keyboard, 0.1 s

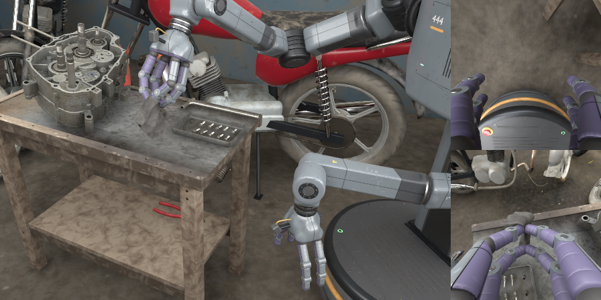R -170 454 1003, -32 83 -45, -82 0 57, 0, tips 23 -9 177, 22 7 175, -22 5 176, -22 -7 175. L 220 873 857, 0 100 0, -33 0 94, 151, tips 22 88 176, 22 -88 176, -22 -88 176, -22 88 176. Camera 1248, 1 52 86, 100 -2 0

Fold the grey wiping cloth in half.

R> a1 f1 s13 e4
